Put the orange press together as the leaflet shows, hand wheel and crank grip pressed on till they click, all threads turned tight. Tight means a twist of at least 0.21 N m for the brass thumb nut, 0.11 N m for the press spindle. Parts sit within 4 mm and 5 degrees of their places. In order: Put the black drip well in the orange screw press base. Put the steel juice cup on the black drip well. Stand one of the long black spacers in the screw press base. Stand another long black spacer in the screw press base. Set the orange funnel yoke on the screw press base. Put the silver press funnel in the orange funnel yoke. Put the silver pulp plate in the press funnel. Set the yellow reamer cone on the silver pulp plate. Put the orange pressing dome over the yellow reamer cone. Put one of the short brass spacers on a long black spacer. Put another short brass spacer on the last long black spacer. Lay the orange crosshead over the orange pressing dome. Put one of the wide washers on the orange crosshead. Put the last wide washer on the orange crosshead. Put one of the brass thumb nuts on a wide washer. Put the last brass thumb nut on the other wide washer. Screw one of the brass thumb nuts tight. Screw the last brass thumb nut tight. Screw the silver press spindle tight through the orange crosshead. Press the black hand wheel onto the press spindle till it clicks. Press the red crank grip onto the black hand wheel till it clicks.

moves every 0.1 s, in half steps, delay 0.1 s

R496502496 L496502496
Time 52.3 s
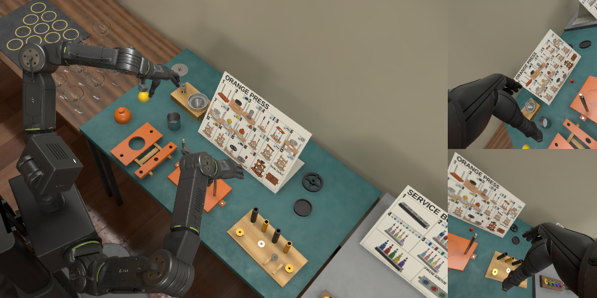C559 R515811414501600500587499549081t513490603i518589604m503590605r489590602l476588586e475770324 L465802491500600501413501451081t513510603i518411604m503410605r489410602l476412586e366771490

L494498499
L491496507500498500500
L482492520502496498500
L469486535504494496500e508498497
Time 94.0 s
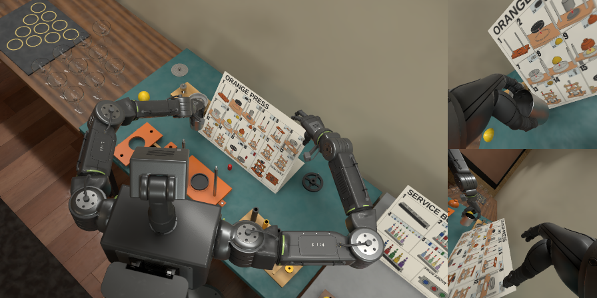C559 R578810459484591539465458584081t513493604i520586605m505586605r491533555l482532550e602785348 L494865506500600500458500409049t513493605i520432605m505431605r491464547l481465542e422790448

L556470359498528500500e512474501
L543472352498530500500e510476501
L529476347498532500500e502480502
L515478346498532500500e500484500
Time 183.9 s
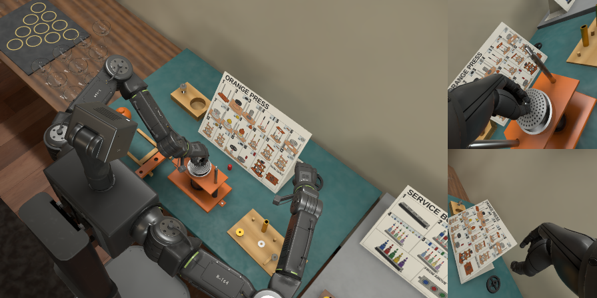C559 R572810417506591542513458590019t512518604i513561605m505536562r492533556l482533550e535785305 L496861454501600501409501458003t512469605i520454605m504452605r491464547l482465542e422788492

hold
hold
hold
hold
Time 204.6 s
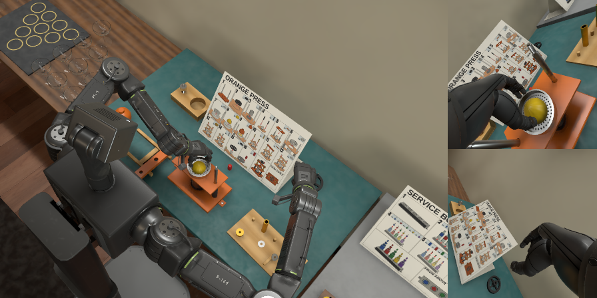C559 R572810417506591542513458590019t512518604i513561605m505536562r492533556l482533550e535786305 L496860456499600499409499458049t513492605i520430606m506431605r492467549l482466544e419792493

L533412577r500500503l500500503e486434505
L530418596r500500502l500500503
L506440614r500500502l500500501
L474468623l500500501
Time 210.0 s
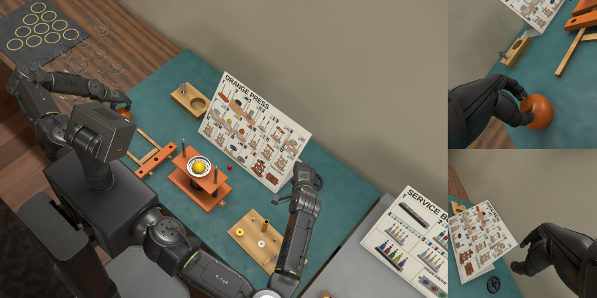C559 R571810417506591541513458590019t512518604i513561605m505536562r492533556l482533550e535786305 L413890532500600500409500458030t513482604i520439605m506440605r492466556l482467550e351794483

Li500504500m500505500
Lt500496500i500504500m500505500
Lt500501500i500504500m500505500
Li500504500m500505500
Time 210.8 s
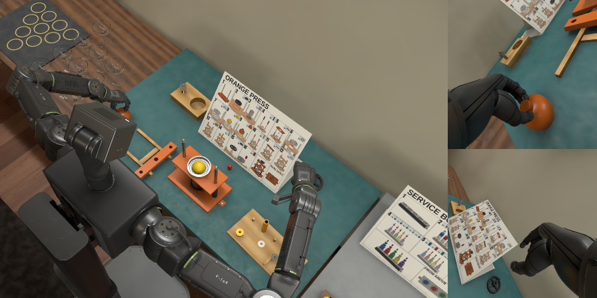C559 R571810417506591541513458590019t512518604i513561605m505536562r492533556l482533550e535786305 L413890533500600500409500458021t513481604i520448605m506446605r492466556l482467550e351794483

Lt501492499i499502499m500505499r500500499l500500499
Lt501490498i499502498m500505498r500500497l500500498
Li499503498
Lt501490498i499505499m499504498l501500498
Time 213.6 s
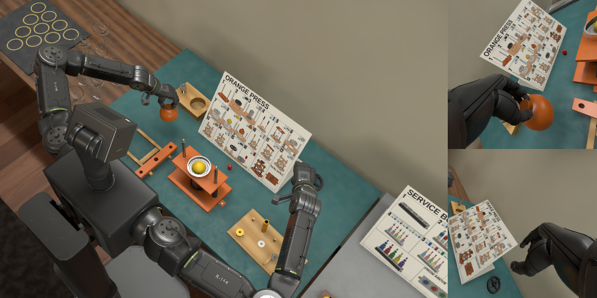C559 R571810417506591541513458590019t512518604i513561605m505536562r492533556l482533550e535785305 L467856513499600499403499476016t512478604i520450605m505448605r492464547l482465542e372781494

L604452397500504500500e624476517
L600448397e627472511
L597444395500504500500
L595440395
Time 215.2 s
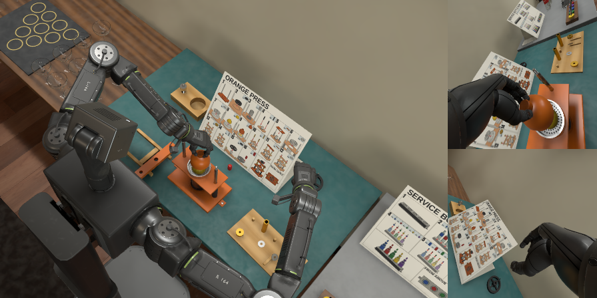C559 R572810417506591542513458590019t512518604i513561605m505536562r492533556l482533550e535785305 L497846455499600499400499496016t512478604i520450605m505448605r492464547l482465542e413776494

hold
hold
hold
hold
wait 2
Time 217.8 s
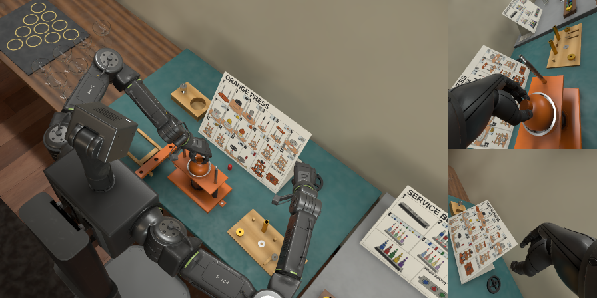C559 R572810417506591542513458590019t512518604i513561605m505536562r492533556l482533550e535786305 L496857455498600499400498495016t512478604i520450605m505448605r492464547l482465542e415784495

hold
hold
Lt501491498i499505499m500505499
Lt500499500i500499500m500501500
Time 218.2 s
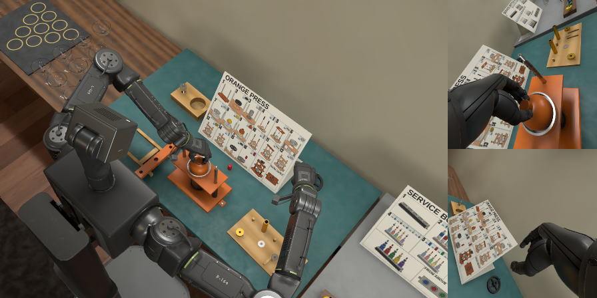C559 R572810417506591542513458590019t512518604i513561605m505536562r492533556l482533550e535786305 L496857455498600499400498495016t512478604i520450605m505448605r492464547l482465543e415784495

L494502497t500501500i500499500m500499500
Lt500501500i500498500m500498500
Lt500501500i500498500m500498500
L496502496t500502500i500497500m500497500
Lt500507500i500490500m500491500r500502502l500501503
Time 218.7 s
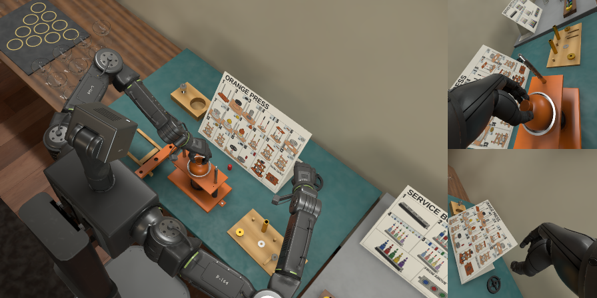C559 R572810417506591542513458590019t512518604i513561605m505536562r492533556l482533550e535786305 L496857455498600499400498495021t512480605i521448605m505446606r492464547l482465542e415784495

Lt500506500r500502503
Lt500502500i499493500r500502506l500502505
Ll500501503
Lt501498500l500500502
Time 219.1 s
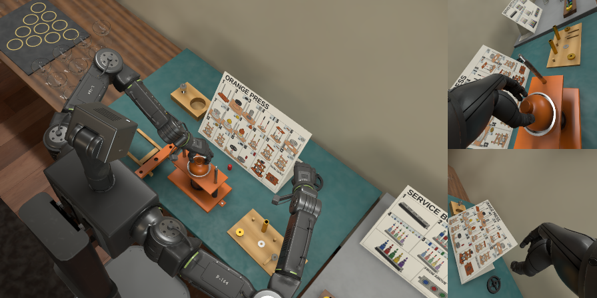C559 R572810417506591542513458590019t512518604i513561605m505536562r492533556l482533550e535786305 L496857455498600499400498495035t512486605i520438605m505438606r492466550l482466546e415784495

Rt500497501i500504501m500500504 Lr500500502l501500501
Rt500488502i502513502m499502518 Lr500500502l501500501
Rt500479500i505521500m499519535 Ll500500501
Rt500477498i504520498m499547537 Ll500500501
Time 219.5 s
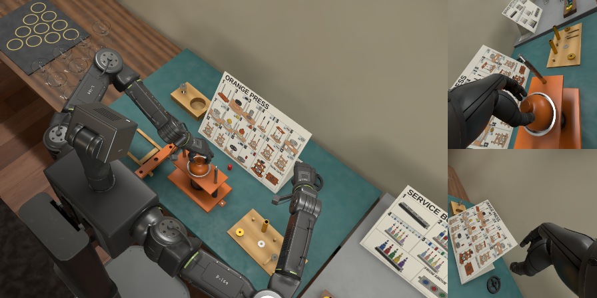C559 R572810417506591542513458590025t512513605i513567607m505536568r492533556l482533550e535786305 L496857455498600499400498495034t513484605i520438605m505437606r492466554l482467548e415784495

Rt500483497i503515497m501546523 Ll500500501
Ri503508498m501535507
Rm501515500
Ri502500500
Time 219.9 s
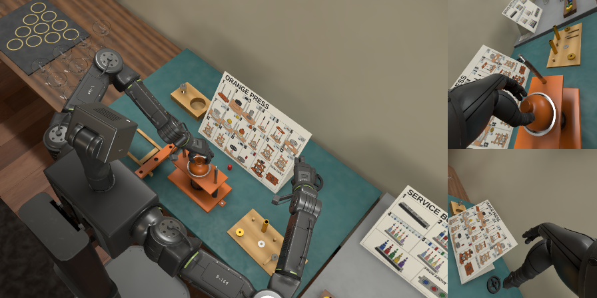C559 R572810417506591542513458590081t512491603i518589604m505583605r492533556l482533550e535786305 L496857455498600499400498495034t513484605i520438605m505437606r492466555l482467549e415784495

hold
hold
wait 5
R492520495496498500500t500511502i500492501m500494500 L494484497
R487542489490496501500t500517502i500486501m500489500 L494462501500500500500
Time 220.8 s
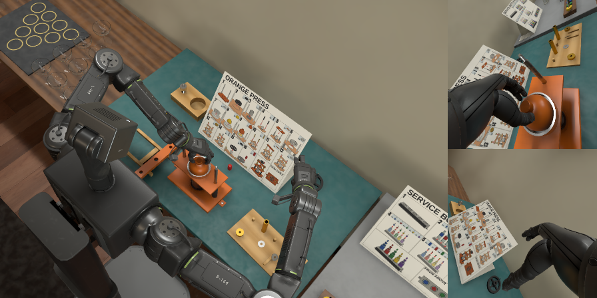C559 R572810417506591542513458590081t512490603i520589604m505589605r492533556l482533550e535786305 L496857455498600499400498495034t513484605i520438605m505437606r492466555l482467549e415784495

R479576484484494501500t500516501i500487500m500488500 L499434514500498496500e490452501
R472602480478492502500t500511500i500489500m500488500 L503416532499496492500e478444502
R466622477474490502500t500510500i500489500m500488500 L495402559501494484500e452444504
R464634475472488502500i500495500m500489500 L481400580502492480500
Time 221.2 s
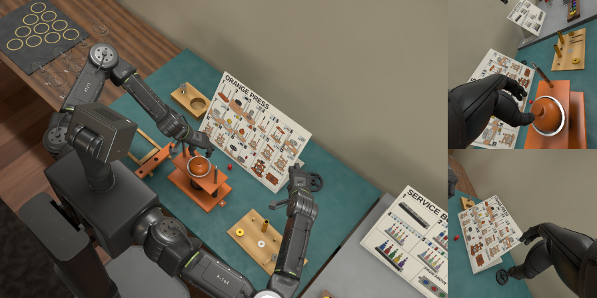C559 R569821415504594534510466593052t512508605i520572605m505574605r492533556l482533550e535786305 L497847458501600499400501494034t513484605i520438605m505437606r492466555l482467549e412779495

R460640475470486503500i500495500m500495500 L458406596502492476500
R460640473470486501500t500501500i500499500m500499500 L437416604502492476500
R460642473468486501500t501505499i500496500m500498499r500500499l500500499 L423428611504492476500
R460642473468488499500t500501500i500498500m500498500r500501500l501500500 L417438613504492478500e373500489
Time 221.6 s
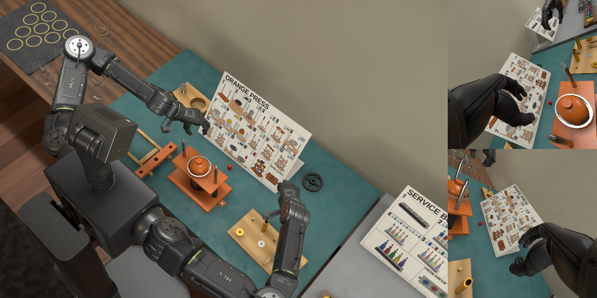C559 R564842411500598520504480598040t512514605i520566605m505567605r492533556l482533550e536789307 L492832472514599500401513490034t513484605i520438605m505437606r492466555l482467549e395772496

R462640475470488499500t500504500i500497500m500497500 L418446617504490478500e386504482
R464632477474490498500t500498500i500501500m500499500l500500501 L418452619504490480500e400504477
R472614480480492500500i500501500 L418454621502492480500e416510475
R481590488i500501500 L418456621502492482500e428508474
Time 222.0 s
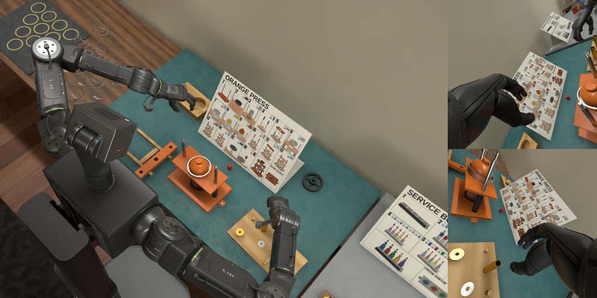C559 R558863408500600504497496600036t513516605i520564605m505564605r492534556l482533550e538795311 L480823491525597503404525486034t513484605i520438605m505437606r492466555l482467549e372773493

R487558491 L418454623502494482500
R494532495496500498500 L420454623504494482500
R496512496498500498500 L422454621505494484500
L426456615505494484500
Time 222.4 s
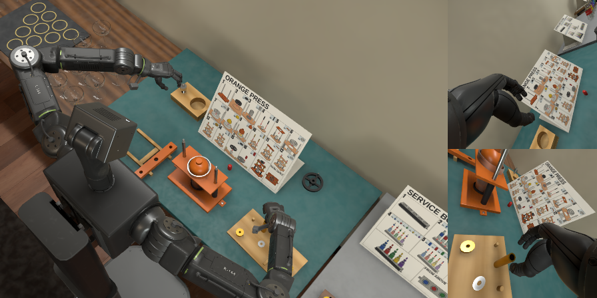C559 R557872406499600500496500600038t513514604i520565605m505564605r492534556l482533551e539799313 L469816510534594505408535483034t513484605i520438605m505437606r492466555l482467549e357776487

L436462596503494488500
L448470575503496490500
L466480545
R498502496
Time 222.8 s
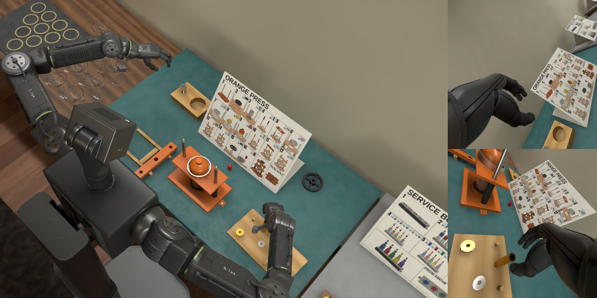C559 R557872406500600500496500600038t513514604i520565605m505564605r492534556l482533551e539799313 L460811526541591508411541481034t513484605i520438605m505437606r492466555l482467549e350780483

hold
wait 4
L497500494
hold
R500502496 L499500494
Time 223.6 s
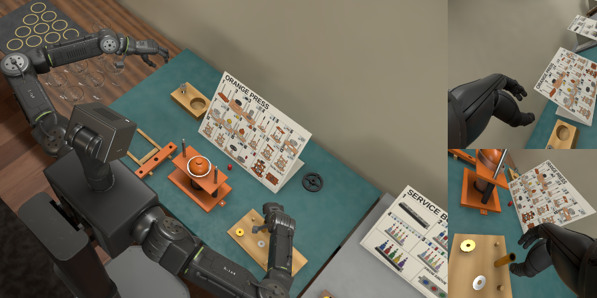C559 R557873406500600500496500600038t513514604i520565605m505564605r492534556l482533551e539799313 L459810528541591509411542481034t513484605i520438605m505437606r492466555l482467549e350781483

R501502494 L501500494
hold
hold
hold
hold
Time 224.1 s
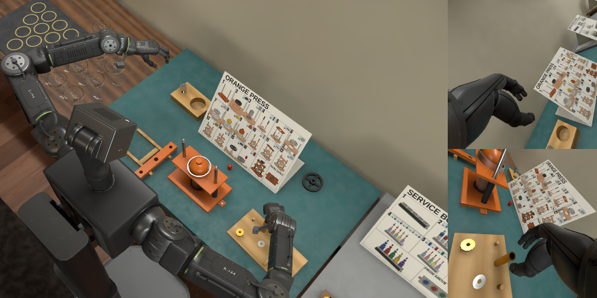C559 R557873406500600500496500600038t513514604i520565605m505564605r492534556l482533551e539799313 L459810528541591509411542481034t513484605i520438605m505437606r492466555l482467549e350780483

R498516498t500503500i500496500m500497500
R498532500t500505500i500498500m500499500l500500499
R498546500t500502500i500498500m500499500
R498552500t500503500i500498500m500499500
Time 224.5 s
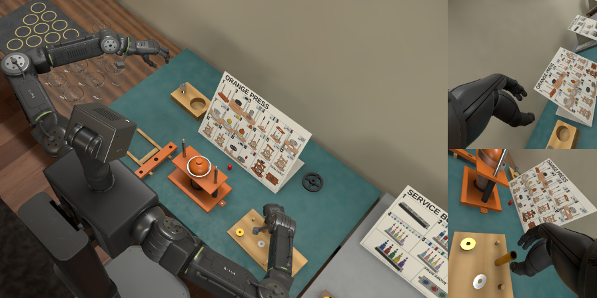C559 R557875406500600500496500600033t513517604i520562605m505563605r492534556l482533550e539799314 L459810528541591509411542481034t513484605i520438605m505437606r492466555l482467549e350780483

R496550498t500508498i500495499m500496499r500500498l501500499
R496546496t500501500i500499500m501500500r500499500l501500500
R496532496t500498500i500501500m500500501
Rt500496501r500500501l500500501
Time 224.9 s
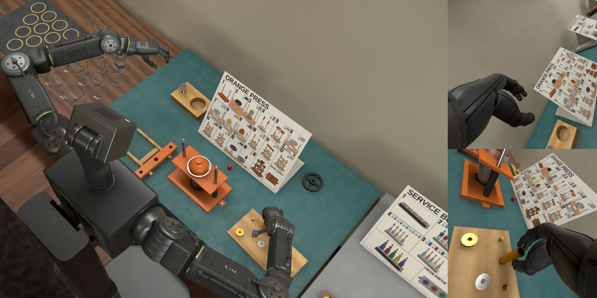C559 R557882406500600500496500600027t513521604i520559605m505561605r492534555l482533549e539803316 L459810528541591509411542481034t513484605i520438605m505437606r492466555l482467549e350780483

hold
hold
hold
Rt500503500i500498500m500497500
Rt500506500i500495500m500494500
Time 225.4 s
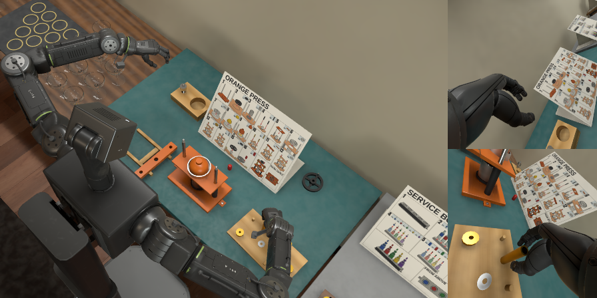C559 R557884406500600500496500600031t513518604i520561605m505561606r492534556l482533550e539804317 L459810528541591509411542481034t513484605i520438605m505437606r492466555l482467549e350780483

hold
Rt500505500i500495500m500494500
Rt500504500i500495500m500494500
Rt500504500i500495500m500494500
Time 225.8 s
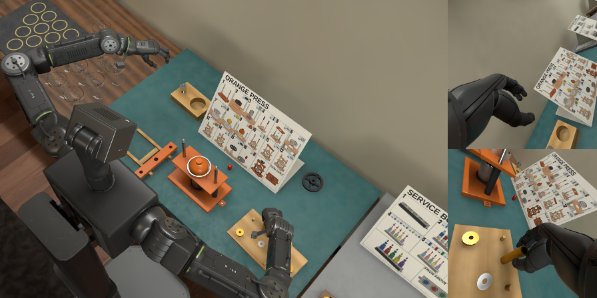C559 R557884406500600500496500600018t513524605i520555605m505554606r492534556l482533550e539804317 L459810528541591509411542481034t513484605i520438605m505437606r492466555l482467549e350780483

Rt500504500i500495500m500494500
Rt500501500i500499500m500499499
Rt500507498i499498499m500497498r500500499l500500499
Rt501513496i499496498m500495497r500500497l500500498
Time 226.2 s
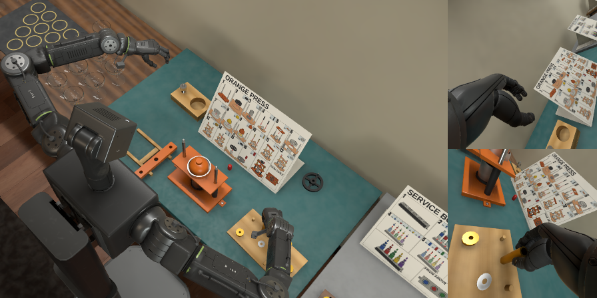C559 R557884406500600500496500600014t513525605i520552606m505551606r492534556l482533550e539804317 L459810528541591509411542481034t513484605i520438605m505437606r492466555l482467549e350780483

Rt501516495i499493498m500493497
Rt501514495i499493498l501500498
Rt501514495i499492497m500492496r500500498l501501498
Rr500500498
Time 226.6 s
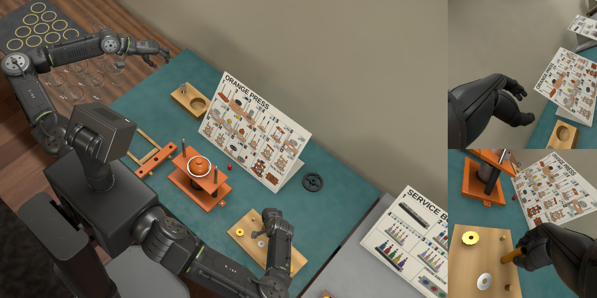C559 R557884406500600500496500600011t513528604i520552605m505551605r492534553l482533548e539804317 L459810528541591509411542481034t513484605i520438605m505437606r492466555l482467549e350780483

Ri499492498r500500498l500500498
hold
Ri498493498m499492497r500500498l500500498
R498498498
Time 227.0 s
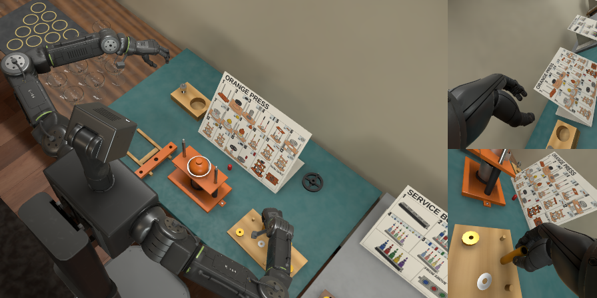C559 R557884406500600500496500600011t513527604i520551605m506551605r492534551l482533546e539804317 L459810528541591509411542481034t513484605i520438605m505437606r492466555l482467549e350780483

R498482498
R496460500r500501498l500501498
R491438513
R480422530e517492533
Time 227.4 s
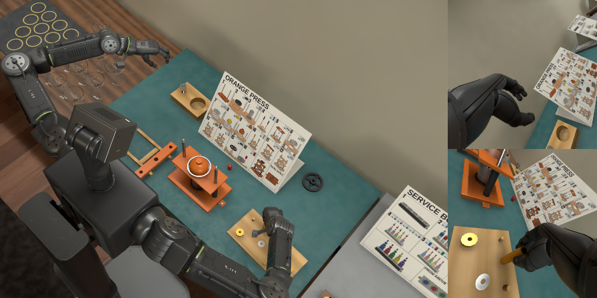C559 R557881406500600500496500600011t513527604i520552605m505550605r492534549l482534544e539803316 L459810528541591509411542481034t513484605i520438605m505437606r492466555l482467549e350780483

R467414555
R455412578m500493497r499501499
R446412595
R441410603
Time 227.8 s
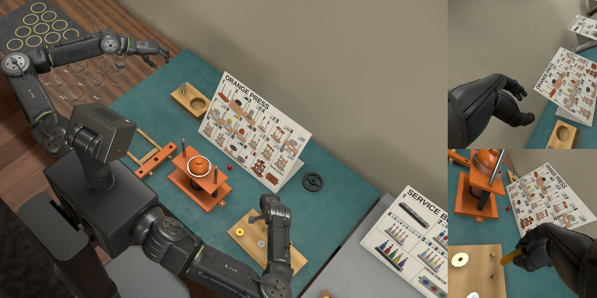C559 R553868415500600500496500600011t513527604i519552605m505550605r491535547l482535543e540800317 L459810528541591509411542481034t513484605i520438605m505437606r492466555l482467549e350780483

R439408606
R435408604
R431408602
R424410597502500500500
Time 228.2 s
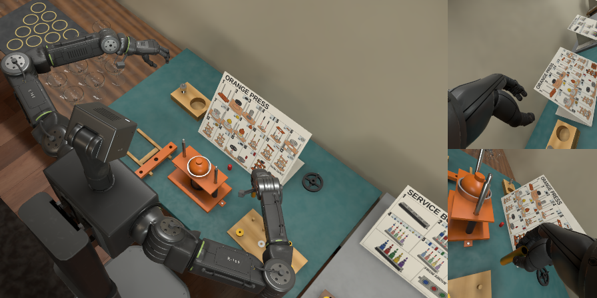C559 R544854431500600500496500600011t513527604i520552605m505550605r491535547l482535543e544801329 L459810528541591509411542481034t513484605i520438605m505437606r492466555l482467549e350780483

R416412592e515498631
R407412584e509492632
R398414577e503488632
R392418572e497484633
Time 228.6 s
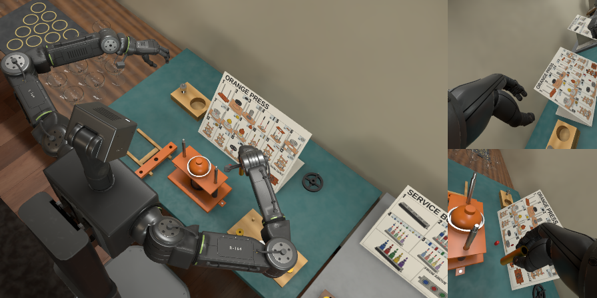C559 R532841446500600500496500600011t513527604i520552605m505550605r491535547l482535543e547801344 L459810528541591509411542481034t513484605i520438605m505437606r492466555l482467549e350780483

R385420566
R381424560
R376426555502500502500e481460624
R372428551e474438623
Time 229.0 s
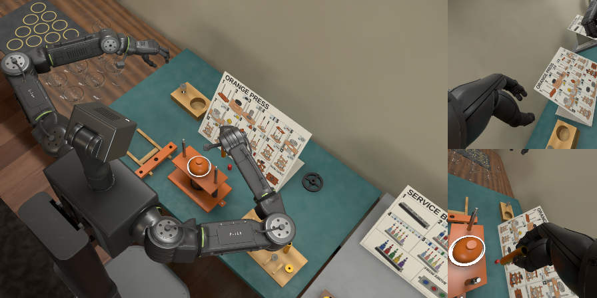C559 R515829457500600500496500600011t513527604i520552605m505550605r491535547l482535543e547798361 L459810528541591509411542481034t513484605i520438605m505437606r492466555l482467549e350780483

R370432547e468418619 L497498492
R367438542502500502500e461412612 Le536490523
R371462535e455436604
R380490528e454454590
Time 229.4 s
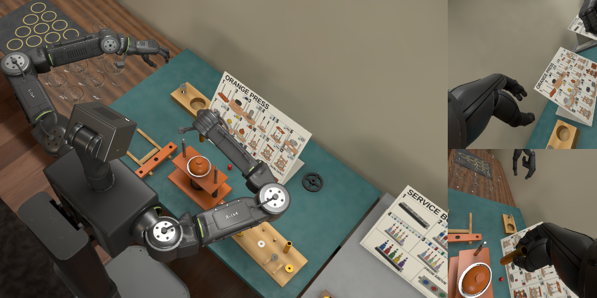C559 R495818465499600501496499600011t513527604i520552605m505550605r491535547l482535543e543786378 L459810528541591509411542481034t513484605i520438605m505437606r492466555l482467549e350780483

R411522516e463478565
R446542507e477496538
R474538498e489508517
R490526495e497516508 Le538488523
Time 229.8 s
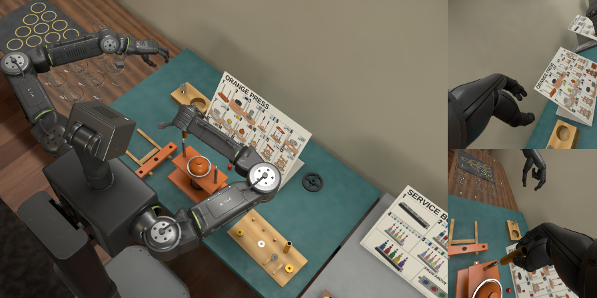C559 R482821468499600501496499600011t513527604i520552605m505550605r491535547l482535543e537779389 L459810528541591508411542481034t513484605i520438605m505437606r492466555l482467549e350780483

hold
hold
Rt500514495i499492497r500501500
hold
